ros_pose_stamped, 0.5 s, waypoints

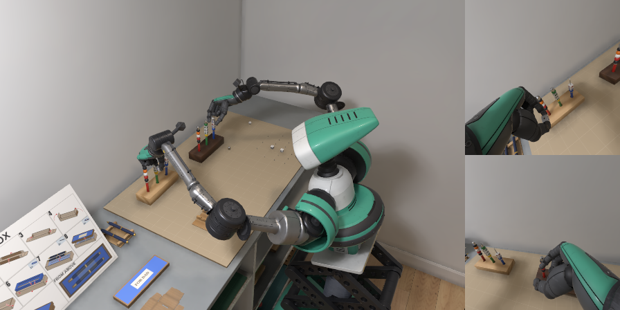R 643 -90 212, 5 65 -76, 100 -7 1, 11, tips 15 28 124, 15 66 126, 6 43 74, -10 41 65, -21 40 59. L 658 260 194, -4 -20 -98, -99 15 1, 2, tips 15 -33 124, 17 -58 126, 7 -44 64, -10 -41 57, -21 -40 52. Base. Camera -165 1137 1092, 41 -70 -58, -86 -51 1
right_pose: {position: {x: 0.6427, y: -0.0900, z: 0.2120}, orientation: {x: -0.685, y: -0.641, z: -0.255, w: 0.232}}
right_gripper: {position: 0.0111}
right_thumb: {thumb_x: 0.0152, thumb_y: 0.0284, thumb_z: 0.1244}
right_index: {index_x: 0.0151, index_y: 0.0656, index_z: 0.1257}
right_middle: {middle_x: 0.0061, middle_y: 0.0434, middle_z: 0.0736}
right_ring: {ring_x: -0.0097, ring_y: 0.0406, ring_z: 0.0653}
right_little: {little_x: -0.0213, little_y: 0.0398, little_z: 0.0590}
left_pose: {position: {x: 0.6577, y: 0.2603, z: 0.1936}, orientation: {x: 0.647, y: -0.755, z: 0.066, w: 0.081}}
left_gripper: {position: 0.0022}
left_thumb: {thumb_x: 0.0153, thumb_y: -0.0334, thumb_z: 0.1241}
left_index: {index_x: 0.0168, index_y: -0.0575, index_z: 0.1257}
left_middle: {middle_x: 0.0068, middle_y: -0.0436, middle_z: 0.0644}
left_ring: {ring_x: -0.0098, ring_y: -0.0410, ring_z: 0.0570}
left_little: {little_x: -0.0212, little_y: -0.0398, little_z: 0.0520}
base: {forward: 0.0000, left: 0.0000, turn_left: 0.000}

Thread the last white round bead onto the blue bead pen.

right_pose: {position: {x: 0.6388, y: -0.2082, z: 0.1664}, orientation: {x: -0.696, y: -0.631, z: -0.254, w: 0.230}}
right_gripper: {position: 0.0110}
right_thumb: {thumb_x: 0.0155, thumb_y: 0.0283, thumb_z: 0.1245}
right_index: {index_x: 0.0150, index_y: 0.0654, index_z: 0.1257}
right_middle: {middle_x: 0.0058, middle_y: 0.0438, middle_z: 0.0739}
right_ring: {ring_x: -0.0098, ring_y: 0.0406, ring_z: 0.0656}
right_little: {little_x: -0.0215, little_y: 0.0390, little_z: 0.0597}
left_pose: {position: {x: 0.7180, y: 0.1804, z: 0.1984}, orientation: {x: 0.704, y: -0.703, z: 0.070, w: 0.078}}
left_gripper: {position: 0.0000}
left_thumb: {thumb_x: 0.0173, thumb_y: -0.0424, thumb_z: 0.1221}
left_index: {index_x: 0.0179, index_y: -0.0483, index_z: 0.1227}
left_middle: {middle_x: 0.0068, middle_y: -0.0446, middle_z: 0.0628}
left_ring: {ring_x: -0.0098, ring_y: -0.0435, ring_z: 0.0556}
left_little: {little_x: -0.0213, little_y: -0.0408, little_z: 0.0512}
base: {forward: 0.0001, left: -0.0001, turn_left: 0.000}
